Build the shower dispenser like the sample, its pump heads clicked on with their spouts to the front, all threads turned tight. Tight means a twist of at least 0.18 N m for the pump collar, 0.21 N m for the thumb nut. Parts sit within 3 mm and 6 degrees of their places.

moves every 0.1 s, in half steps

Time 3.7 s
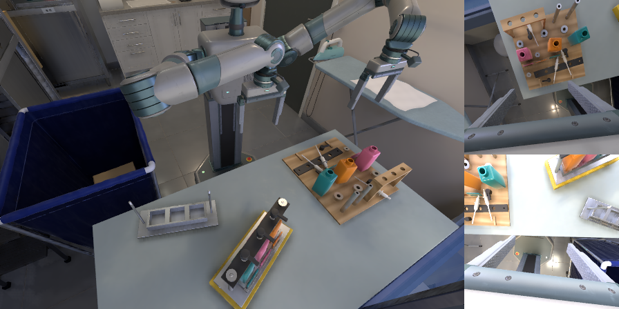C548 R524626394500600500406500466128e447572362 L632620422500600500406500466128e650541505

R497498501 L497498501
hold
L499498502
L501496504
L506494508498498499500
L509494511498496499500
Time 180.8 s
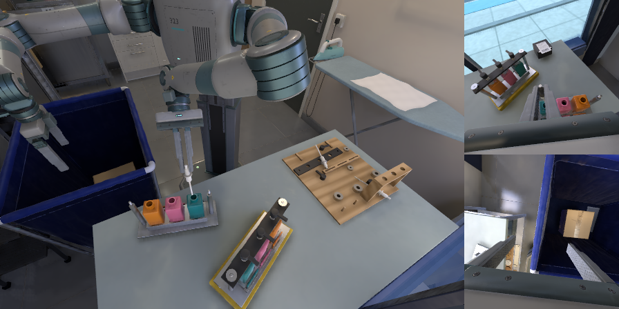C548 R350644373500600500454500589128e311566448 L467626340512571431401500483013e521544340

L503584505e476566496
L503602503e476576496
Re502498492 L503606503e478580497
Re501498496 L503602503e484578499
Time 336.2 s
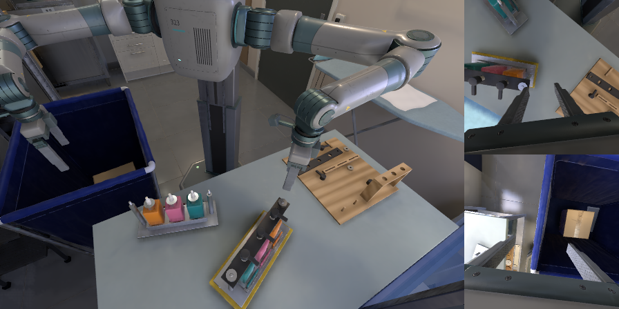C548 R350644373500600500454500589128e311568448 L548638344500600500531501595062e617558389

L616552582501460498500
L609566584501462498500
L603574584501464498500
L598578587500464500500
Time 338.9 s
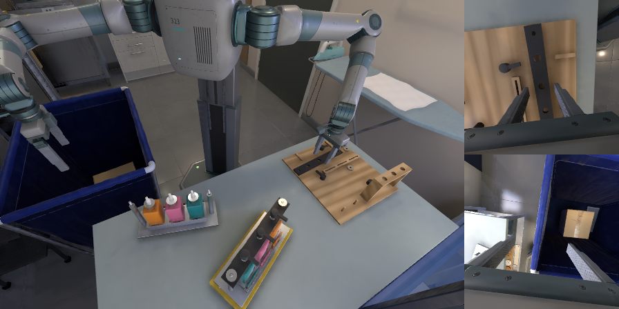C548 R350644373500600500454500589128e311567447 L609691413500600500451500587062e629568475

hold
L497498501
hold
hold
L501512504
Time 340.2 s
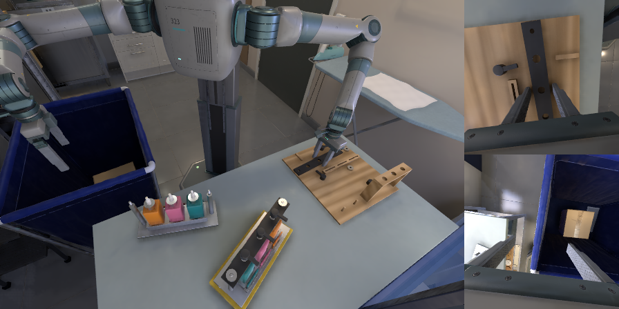C548 R350644373500600500454500589128e311567447 L609696413500600500451500587040e629572473

hold
hold
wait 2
L497472501
L495444496
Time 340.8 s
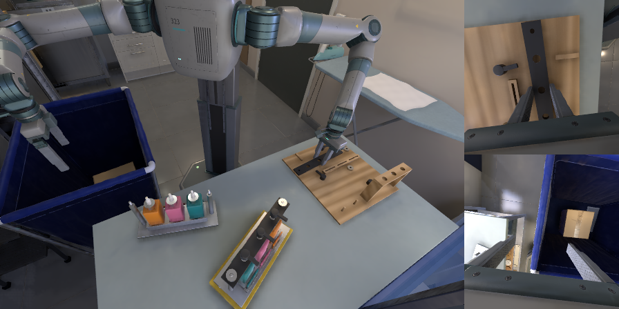C548 R350644373500600500454500589128e311567447 L609696413500600500451500587040e629572473

L486410479e501458509
L473390460500502500500e504454499
L459382438500504500500e507466477
L450382422500506500500e512472456
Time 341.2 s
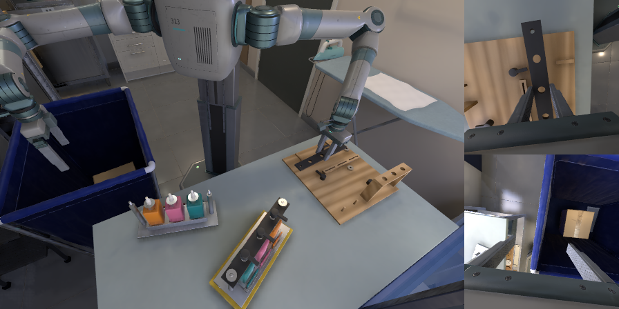C548 R350644373500600500454500589128e311567447 L606683409500600500451500587040e630565473

L443388412500506500500e516484440
L440390409500506500500e515490427
L440392409500506500500e515494421
L440392409e514500414
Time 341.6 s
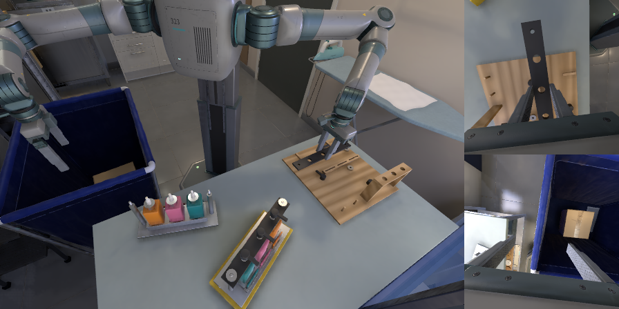C548 R350644372500600500454500589128e311567447 L596663393500600500454500589040e632562463

L439392410500506500500e512502407
L438392408e509500396
L436394407500506500500e504502386
L430402405499506502500
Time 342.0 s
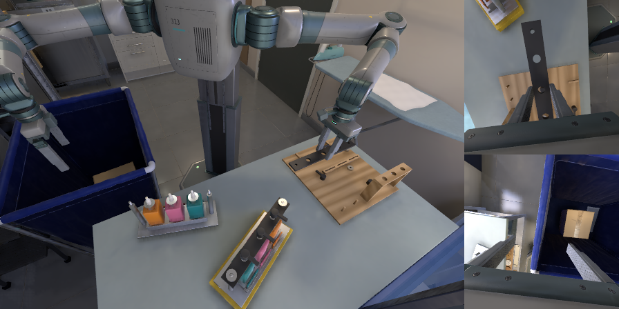C548 R350644373500600500454500589128e311567447 L588648380500600500456500590040e633563447

L420422402499508502500
L409446399500508500500
L394470400498508499500
L384486403498508499500
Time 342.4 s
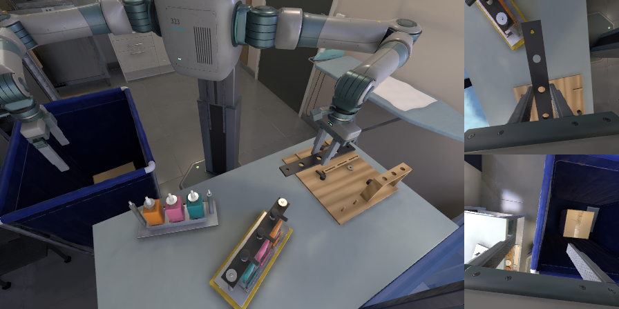C548 R350644373500600500454500589128e311567447 L573636362500600501460499592040e631562424

L376494411498508499500
L369496419499510502500
L363496430499510502500
Re501500496 L358496439499510502500e417490349
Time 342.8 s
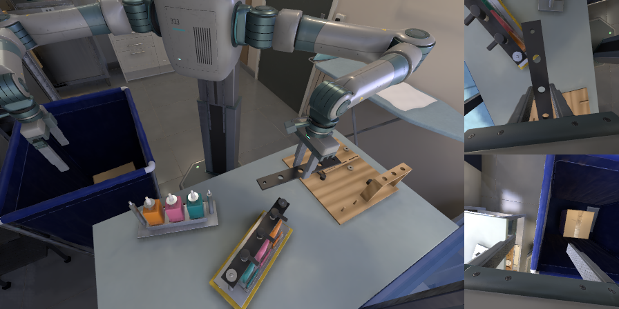C548 R350644372500600500454500589128e311567447 L553636348500600501465500594040e622561398

L355496448500508500500e408490352
L352496456498508499500e399488359
L351498466498508499500e395488371
L348498475497510501500
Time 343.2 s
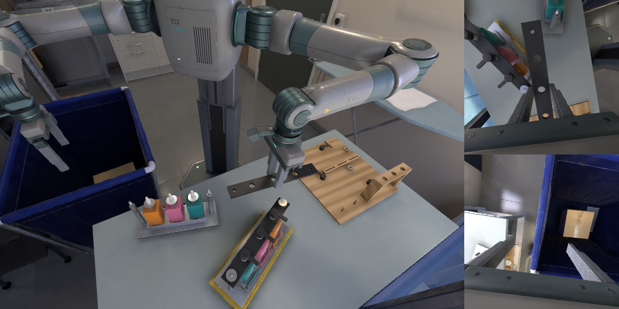C548 R350644372500600500454500589128e311567447 L530636340501600500469500595040e607559375

L346498487499510502500
L346498496499510502500
L346504506499508502500
L349512518499508502500e369508413
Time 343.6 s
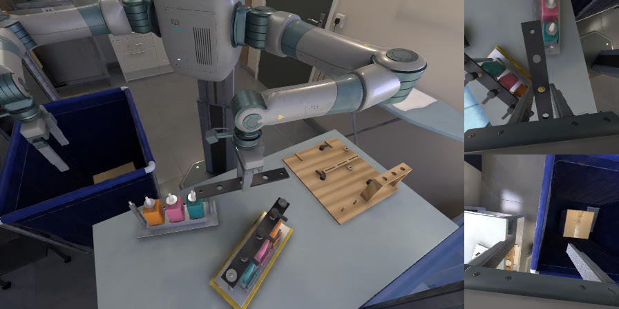C548 R350644373500600500454500589128e311567448 L506636338501600500474500597040e588558358

L350522527499508502500e364512420
L353530532e361514429
L355534537500508500500
L355536537
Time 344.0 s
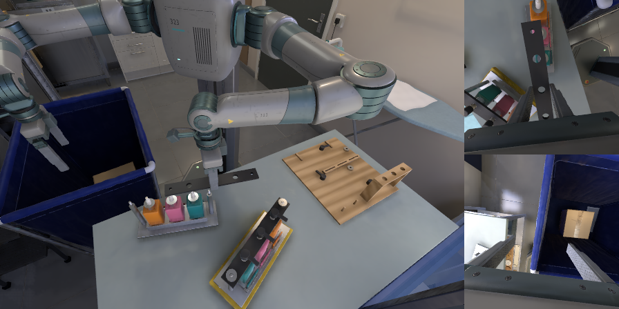C548 R350644373500600500454500589128e311567448 L483640342501600500478500598040e566560346

L357538539499508502500
L363538539499506502500
L383534535499506502500
L410528531
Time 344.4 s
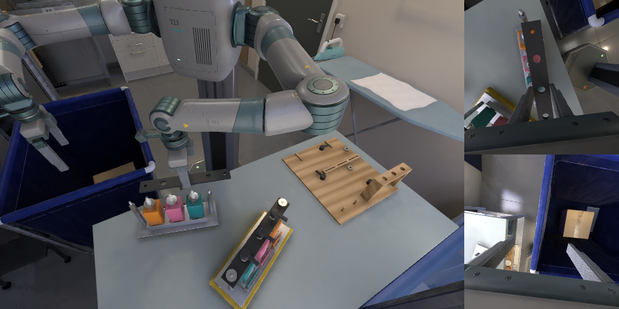C548 R350644373500600500454500589128e311567448 L460646348501600500481500598040e544565340

L443516519499504502500
L473508512
hold
hold
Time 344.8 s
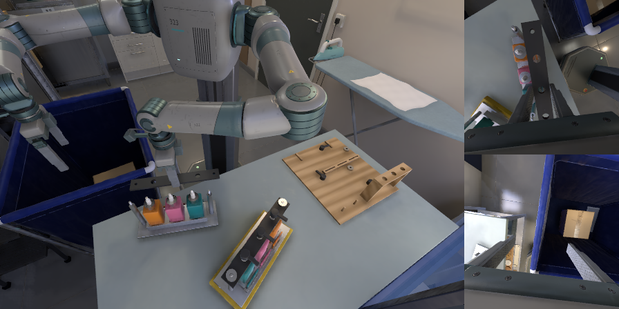C548 R350644373500600500454500589128e311567448 L453649351500600500483500599040e536568339

hold
hold
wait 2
L504496501
L506496500
